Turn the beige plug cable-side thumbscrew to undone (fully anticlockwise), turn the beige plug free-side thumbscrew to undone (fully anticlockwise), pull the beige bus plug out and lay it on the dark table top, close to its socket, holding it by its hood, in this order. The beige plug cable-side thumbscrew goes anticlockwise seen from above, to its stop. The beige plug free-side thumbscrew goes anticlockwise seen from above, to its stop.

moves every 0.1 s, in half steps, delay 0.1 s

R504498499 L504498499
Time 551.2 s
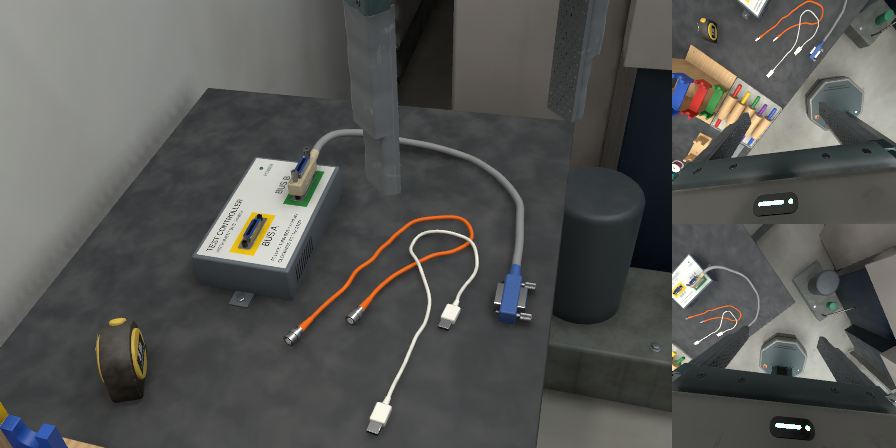C541 R565559465500600500588500547128e648510454 L514568348500600500588500547128e518495263

L502498499
L498500501502502499500
L493502503504504499500
L484504504506506498500
L475508507507508497500
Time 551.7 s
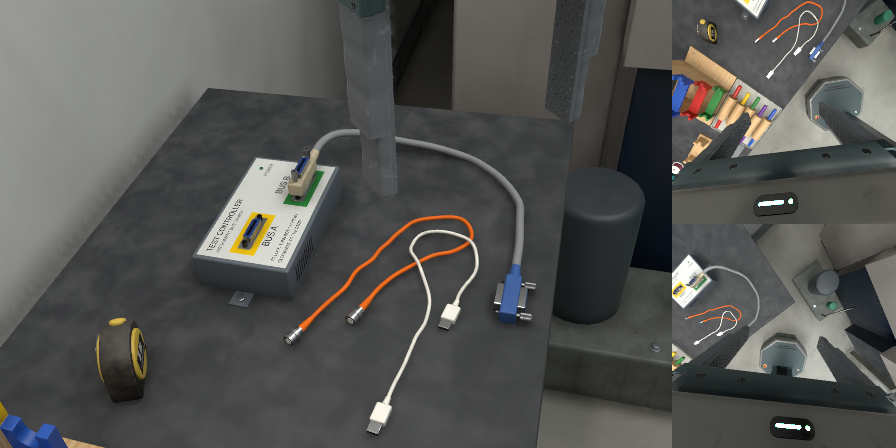C541 R565559465500600500588500547128e648510454 L514568349501600501589499546128e518496263

L468512510509510496500
L460518513511514496500e477560496
L453524518515518494500e475570497
L448532520515520494500e471580502
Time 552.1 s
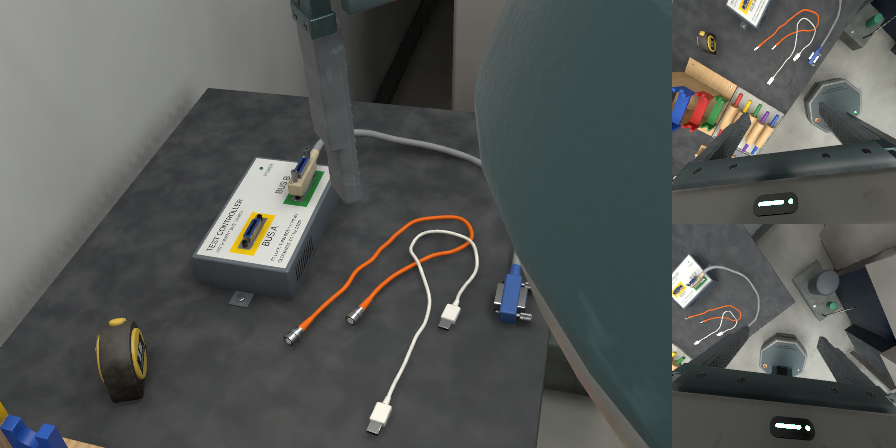C541 R565559465500600500588500547128e648510454 L508570350503600506591495541128e515503262

L443540524517522494500e471586507
L440548529517526494500e467596515
L439556536518530495500e465600526
L440564544516534498500e462610536
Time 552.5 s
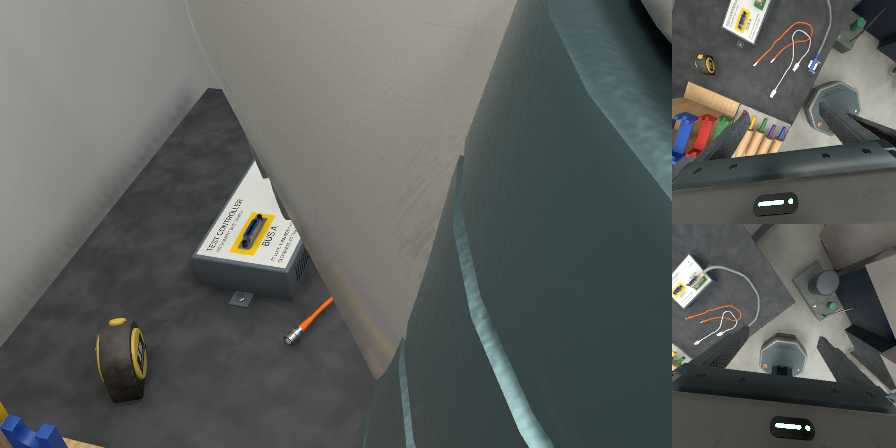C541 R565559465500600500588500547128e648510454 L498577355510598515595486527128e511517262

L443572552516538498500e463610548
L447578563517542500500e463610561
L452584572515546501500e464606574
L460586581516550503500e467600587
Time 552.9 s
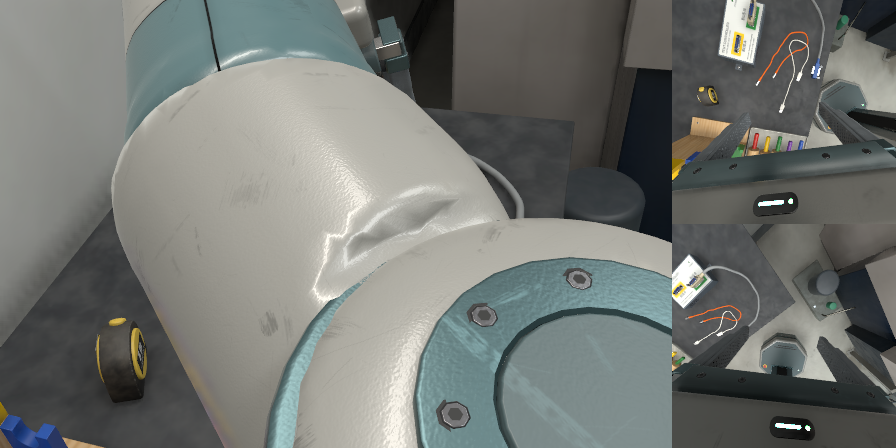C541 R565559465500600500588500547128e648509454 L487589363517596522598482504128e505535269

L468584591515552505500e470594601
L476582601512556508500e472578613
L484576609510558509500e477566624
L490568615509560512500e481556636
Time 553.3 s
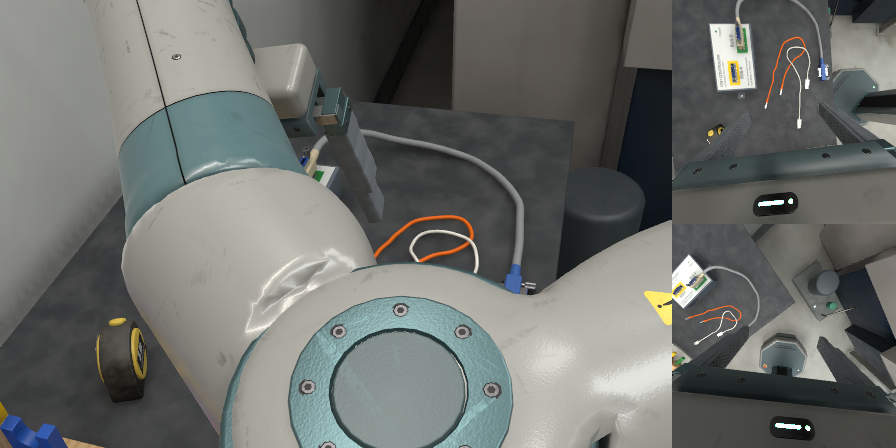C541 R565559465500600500588500547128e648509454 L480604378523594524595484472128e500551285

L495560617508562514500e487544640
L500550618506562517500e493530640
L501538615505562519500e498514640
L504524612503562520500e504504640
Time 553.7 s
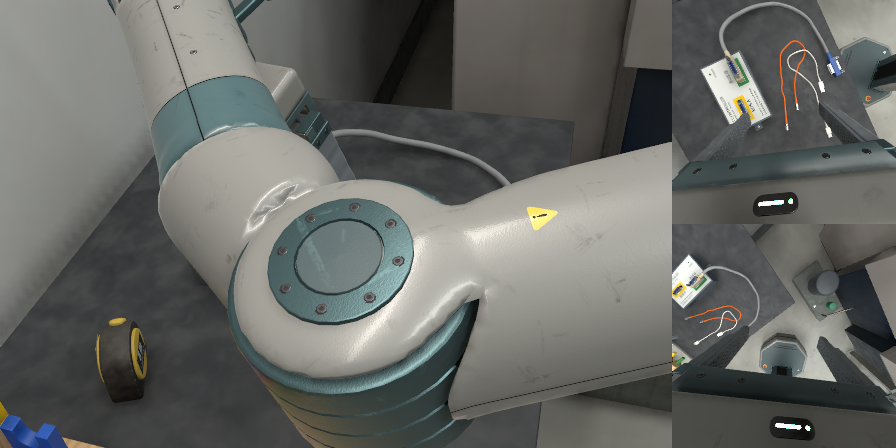C541 R565559465500600500588500547128e648509454 L479616398526595519579491439128e497559308

L504512607501560521500e509492636
L504502601500558522500e512480634
L502492595498556524500e518476626
L501482587498552522500e522472616
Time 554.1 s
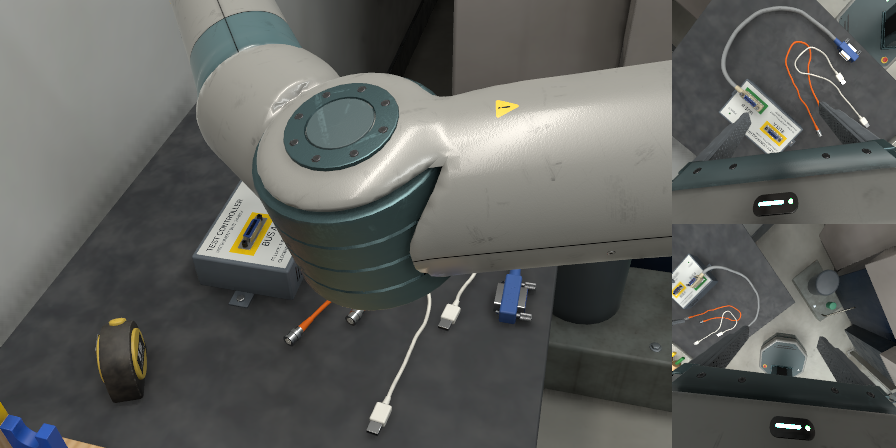C541 R565559465500600500588500547128e648509454 L479620417521597511552499414128e498558331

L499476577498548522500e523468605
L498470567495542521500e525464595
L497468559495538521500e526466584
L498468550496532519500e524470570
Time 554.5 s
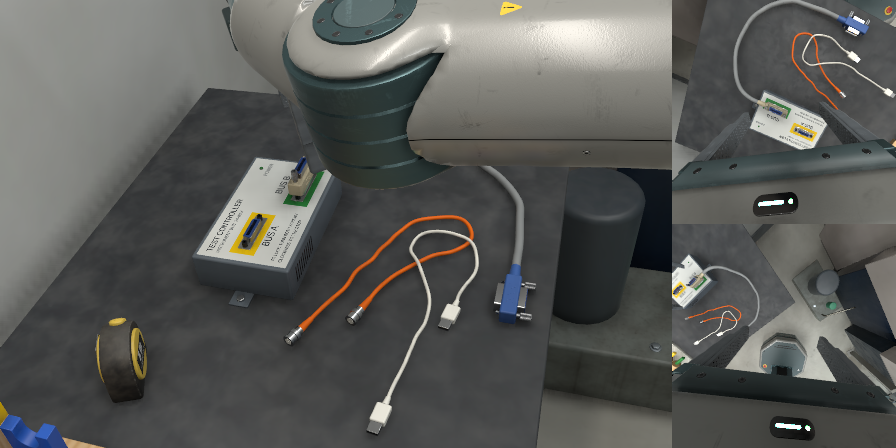C541 R565559465500600500588500547128e648509454 L479617431511599504524502403128e502552348

L498470539497526514500e523476560
L498472529496520512500e520480548
L500478522497516510500e517484539
L501484513498510507500e512488525
